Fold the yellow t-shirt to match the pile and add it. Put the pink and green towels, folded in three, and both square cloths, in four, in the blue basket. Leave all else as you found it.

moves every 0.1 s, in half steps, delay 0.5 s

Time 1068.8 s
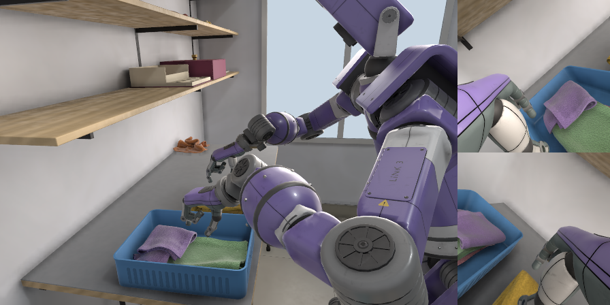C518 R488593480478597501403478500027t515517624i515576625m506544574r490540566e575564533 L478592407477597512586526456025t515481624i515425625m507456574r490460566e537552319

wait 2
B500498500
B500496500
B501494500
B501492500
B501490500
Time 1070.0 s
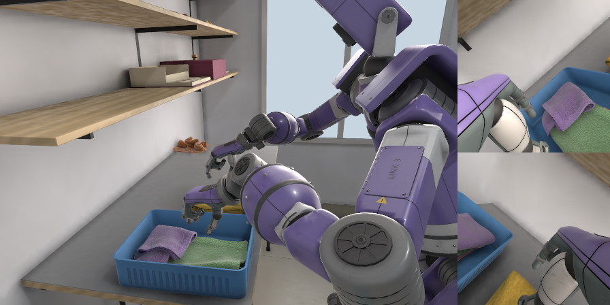C518 R487592483476597501403476503027t515517624i515576625m506544574r490540566e576564536 L478592410477597512586526456025t515481624i515425625m507456574r490460566e537552323

B502479499
B502477500
B502475500
B502473500
B502472500
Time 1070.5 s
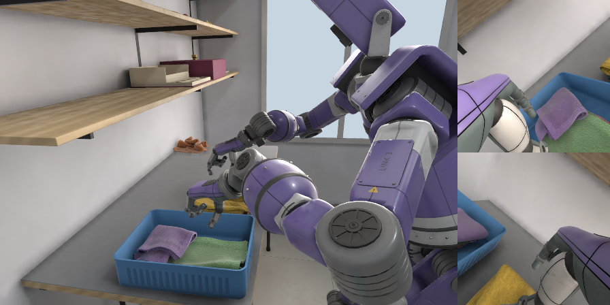C518 R489592491476597501403476503027t515517624i515576625m506544574r490540566e577564545 L480592418477597512586526456025t515481624i515425625m507456574r490460566e538552331

B503472500
B503470499
B503468499
B503466500
B503465500
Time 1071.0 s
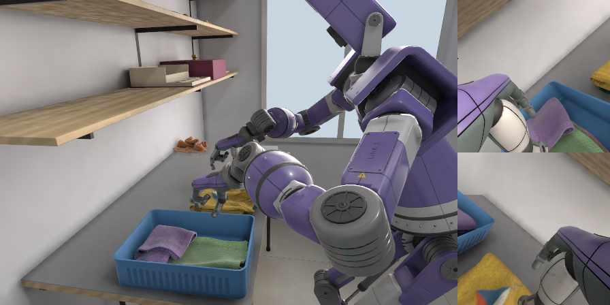C518 R490592504476597501403476503027t515517624i515576625m506544574r490540566e579564558 L481592431477597512586526456025t515481624i515425625m507456574r490460566e540552345

B503465500
B503463500
B503463500
B503461499
B503461499
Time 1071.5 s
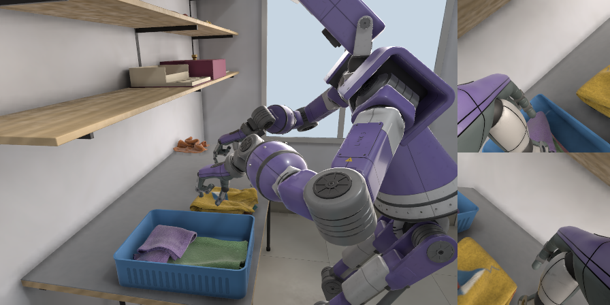C518 R492592521476597501403476503027t515517624i515576625m506544574r490540566e581564575 L483592448477597512586526456025t515481624i515425625m507456574r490460566e542552362

B503461499
B503460500
B503460500
B504459500
B504459499
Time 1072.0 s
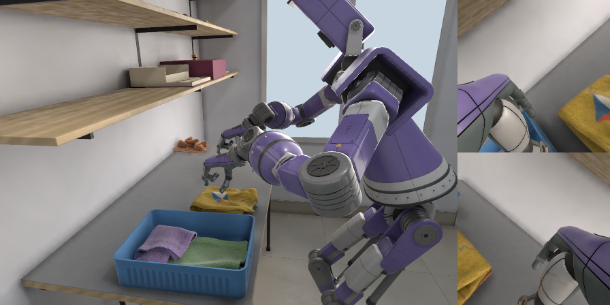C518 R495592542476597501403476503027t515517624i515576625m506544574r490540566e584564595 L486592468477597512586526456025t515481624i515425625m507456574r490460566e544552382

B504459499
B503458500
B503458500
B503458500
B504459499
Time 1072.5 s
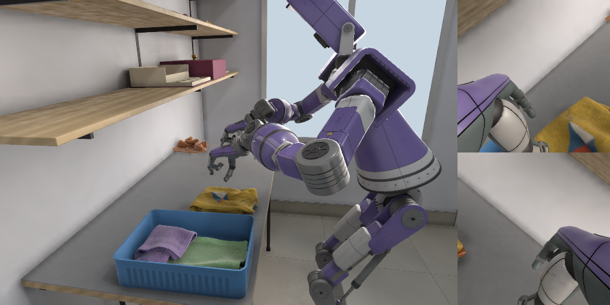C518 R498592563476597501403476504027t515517624i515576625m506544574r490540566e587564617 L488592490477597512586526456025t515481624i515425625m507456574r490460566e547552404

B504459499
B504460500
B503461500
B503460500
B503462499
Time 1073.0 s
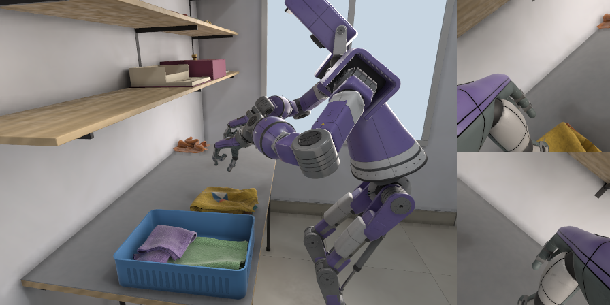C518 R501592585476597501403476504027t515517624i515576625m506544574r490540566e590564639 L491592512477597512586526455025t515481624i515425625m507456574r490460566e550552426

B503463499
B503464500
B503465500
B503465500
B503466499
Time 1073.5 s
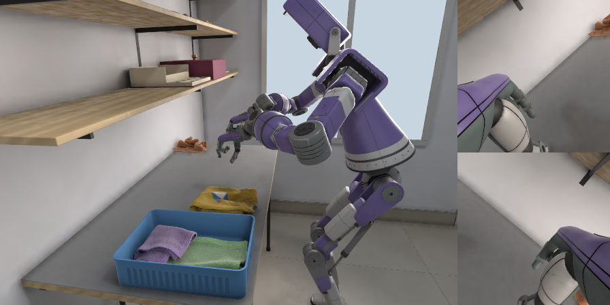C518 R504592607476597501403476504027t515517624i515576625m506544574r490540566e593564661 L494592534477597512586526455025t515481624i515425625m507456574r490460566e553552448

B503467500
B503469500
B502470500
B502472499
B502473500
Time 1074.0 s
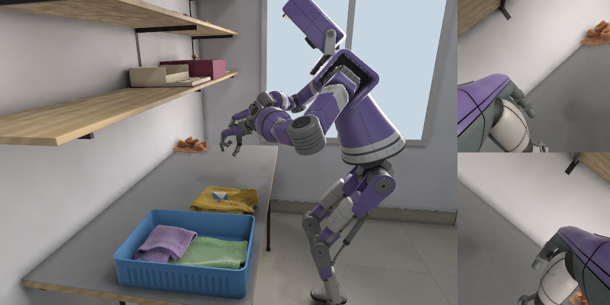C518 R507592626476597501403476504027t515517624i515576625m506544574r490540566e596564679 L497592553477597512586526455025t515481624i515425625m507456574r490460566e555552467

B502475500
B502477500
B502479499
B502480500
B502482500
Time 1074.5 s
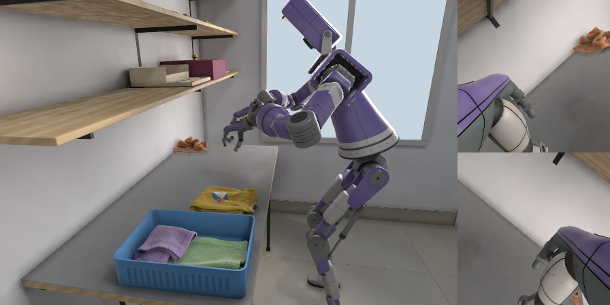C518 R509592642476597501403476504027t515517624i515576625m506544574r490540566e598564695 L499592569477597512585526455025t515481624i515425625m507456574r490460566e557552482

B501484500
B501486500
B501487500
B501489500
B501492500
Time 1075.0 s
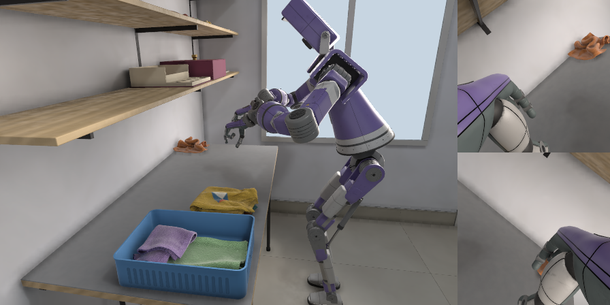C518 R510592654476597501403476504027t515517624i515576625m506544574r490540566e599564706 L500592581477597512585526455025t515481624i515425625m507456574r490460566e558552493

B501494500
B500496500
hold
hold
hold
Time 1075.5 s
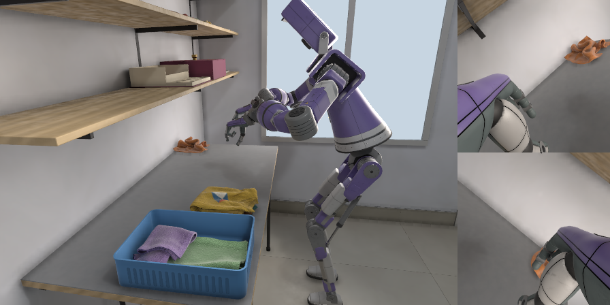C518 R511592661476597501403476504027t515517624i515576625m506544574r490540566e600564712 L501592588477597512585526455025t515481624i515425625m507456574r490460566e559552500

hold
hold
hold
B501498500
B505493500
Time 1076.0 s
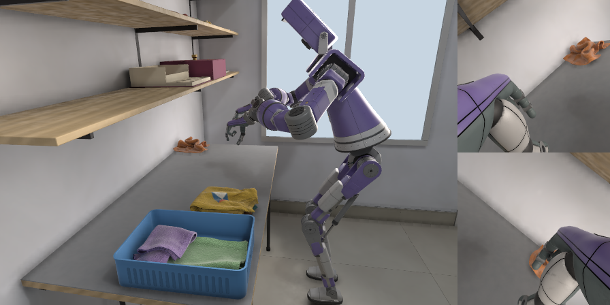C518 R512592662476597501403476504027t515517624i515576625m506544574r490540566e600564713 L502592589477597512585526455025t515481624i515425625m507456574r490460566e559552501

B510485501
B515478501
B519472501
B522468501
B522467502
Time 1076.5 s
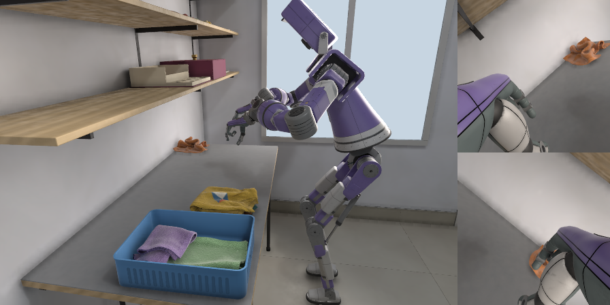C518 R511592662476597501403476504027t515517624i515576625m506544574r490540566e600564715 L501592589477597512585526455025t515481624i515425625m507456574r490460566e559552502

B522468502
B519471501
B516477501
B512483501
B506491501
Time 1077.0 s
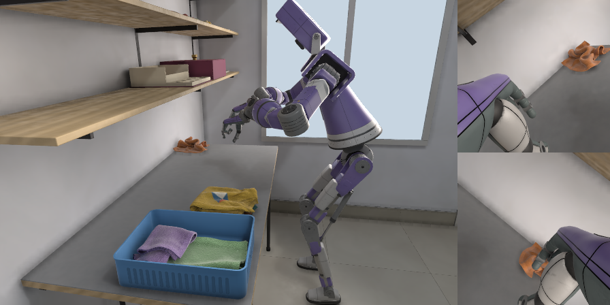C518 R505592677476597501403476504027t515517624i515576625m506544574r490540566e593564731 L495592604477597512586526455025t515481624i515425625m507456574r490460566e553552518

hold
hold
hold
hold
hold
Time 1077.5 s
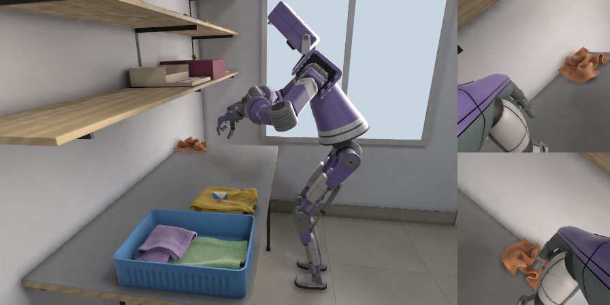C518 R499592691476597501403476503027t515517624i515576625m506544574r490540566e587564743 L489592618477597512586526456025t515481624i515425625m507456574r490460566e548552530

hold
hold
hold
B500496500
B500489500
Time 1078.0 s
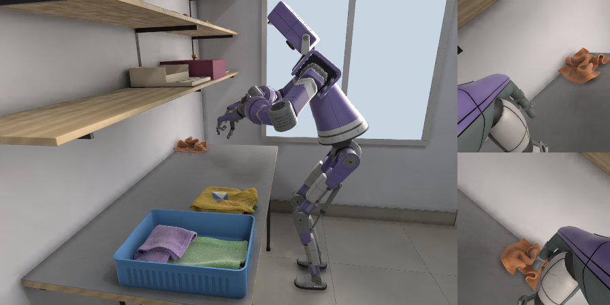C518 R499592691476597501403476503027t515517624i515576625m506544574r490540566e587564743 L490592618477597512586526456025t515481624i515425625m507456574r490460566e548552530

B501481499
B501474499
B501470499
B501468500
B502468499
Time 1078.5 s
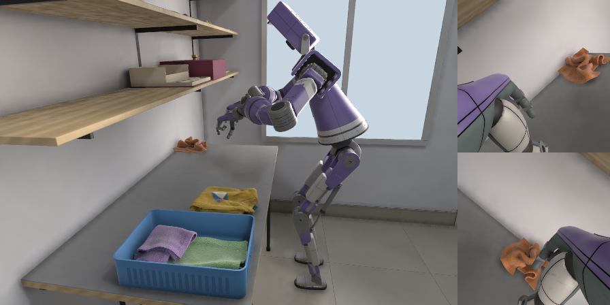C518 R499592692476597501403476503027t515517624i515576625m506544574r490540566e588564745 L490592619477597512586526456025t515481624i515425625m507456574r490460566e549552532

B501471499
B501476499
B501482500
B501490500
hold
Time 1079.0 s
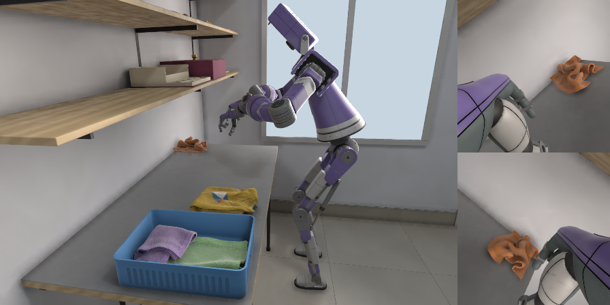C518 R502592709476597501403476504027t515517624i515576625m506544574r490540566e591564761 L493592636477597512586526456025t515481624i515425625m507456574r490460566e551552548

hold
hold
hold
hold
hold
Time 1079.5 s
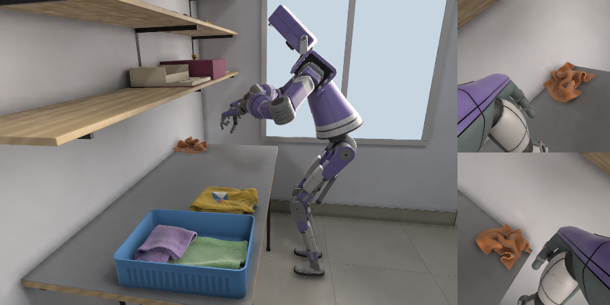C518 R504592718476597501403476504027t515517624i515576625m506544574r490540566e592564769 L494592644477597512586526455025t515481624i515425625m507456574r490460566e552552556

hold
R495506507 L486508516499496497500
R492510516501502498500 L473518533498492495500
R490514522 L464522547498492493500
R489512519499502497500 L458524551498492495500
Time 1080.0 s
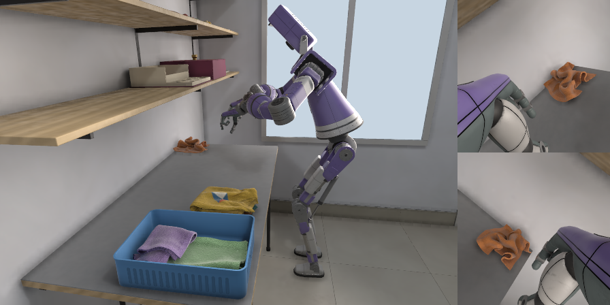C518 R504592717476597501403476504027t515517624i515576625m506544574r490540566e592564768 L494592644477597512586526455025t515481624i515425625m507456574r490460566e552552556

R491512518499502497500 L455526554498492495500
R491512518 L452528557498490495500i500501500
R491512520501502498500t500505500i500496500r500500499 L449528560498490495500
R489512519501504498500t500501500i500499500 L448530562498492495500e465514581
R489512519t500506500i500495500 L448530562498492495500e467508582
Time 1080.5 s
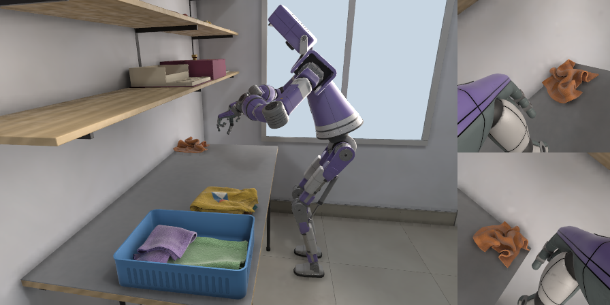C518 R502595721477597501403477505027t515517624i515576625m506544574r490540566e593564769 L487596652480598509589522460025t515481624i515425625m507456574r490460566e545559567

R491514518500502500500t500499500i500501500 L451532561498492495500
R491514518499502497500 L453534560498492495500
R491510518i500502500r500500501 L454532558499492496500
R489510519501502498500 L458532553499490496500
R489512519 L464534549498490495500
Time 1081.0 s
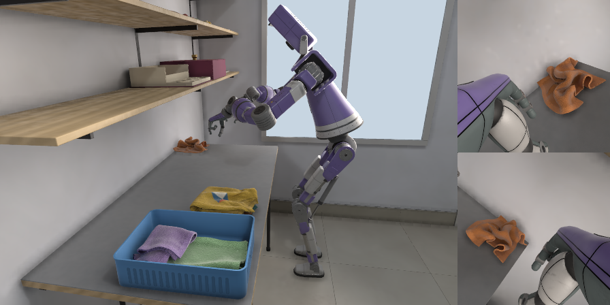C518 R499598725479598502403479507024t515520624i515574625m506544574r490540566e593564769 L473604668486599506593515467025t515481624i515426625m507456574r490460566e535565588

R489514517501502498500 L469534544498492495500
R491514518499504497500t500501500i500499500 L476534536499492496500
R491512518t500505500i500497500r500500499 L484536528
R491512518500502500500t500501500i500499500 L487538523500498500500
R491512520501502498500t500504500i500497500 L491538520
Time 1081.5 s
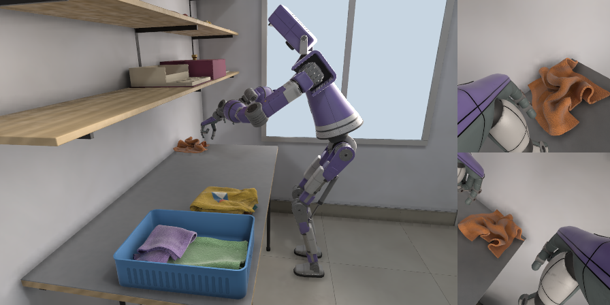C518 R496601731480598502402480509025t515519624i515575625m506544574r490540566e593563769 L462613683491600503596509474025t515481624i515426625m507456574r490460566e531565611

R489512517501502498500t500498500i500501500 L492530516
R494508511 L497518509
Rr500500501
hold
hold
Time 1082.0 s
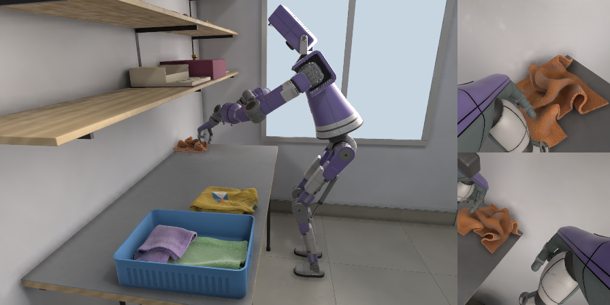C518 R494605736482598502402482511021t515522624i515573625m506544574r490540566e593564769 L458623691494600502597507478025t515481624i515426625m507456574r490460566e531565626

hold
L501506498t500498500i500502500
L501512498t500492499i500507499m500501499r500500499
L503516497t500497500i500502500m500501500r500499500
L503516497t501491498i501509498m500500498r500500498
L503518497t500500501i499500500m499500501r500500501
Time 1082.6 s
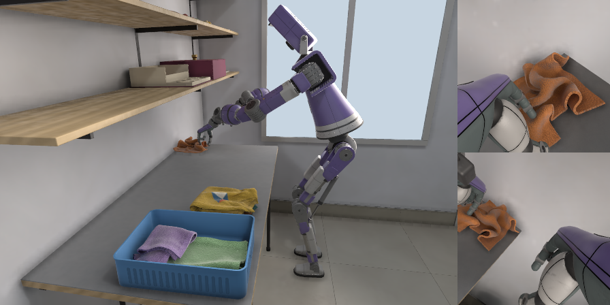C518 R493606737483598502402482512024t515520624i515574625m506544574r490540566e592564769 L457625692493600502597507478025t515481624i515426625m507456574r490460566e532565628

L503518499t500495499i500505499m499500500r500501500
L502516501t499503501i499496501m500500501r500500501
L500516500m500500501
L500514500
L500512500t500502500
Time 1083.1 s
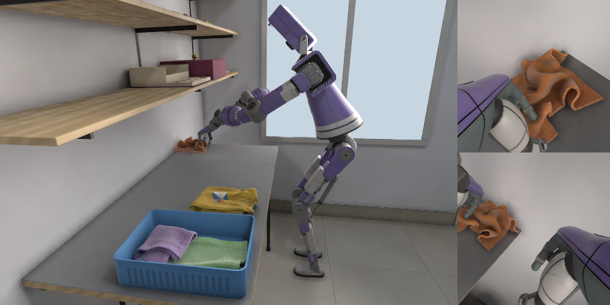C518 R493606737483598502402482512024t515520624i515574625m506544574r490540566e592564769 L458628691493600502597507478014t515474623i516433624m507456573r490460565e533566628

L500508500
Lt500498500i500501501
L498506499t501493499i501504499m500500499
Lt501486497i501511497m500500497r500500497
L497506501t502479494i503519494
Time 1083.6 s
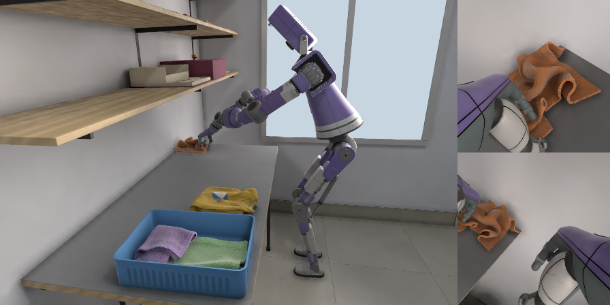C518 R493606737483598502402482512024t515520624i515574625m506544574r490540566e592564769 L458632691493600502597507478017t515476624i515431625m506457574r490460566e534567630

L497504501t502478493i503522493m500500497r500500497
L497504501i503518494m500500497r500500497
L497502501t502487495m500500497
Lt502486494i502515494m500500497r500500497
L496504501t502485494i502516494m500500497r500499497
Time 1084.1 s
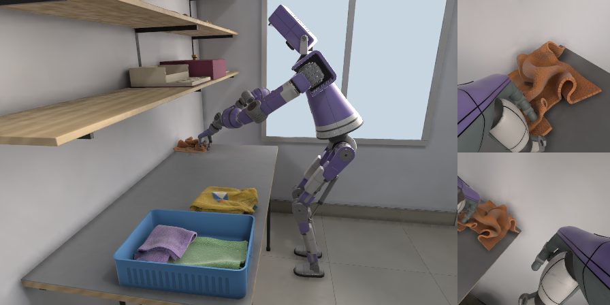C518 R493606737483598502402482512024t515520624i515574625m506544574r490540566e592564769 L457632691493600502597507478006t516467623i516436624m506457573r490460564e534566631

Lt502484494m500500497
L496502501t502483493i503516493m500500497r500499497
L496504501t502482493i502517493m500500497
L496504501m500499498r500499498
Lt502481493
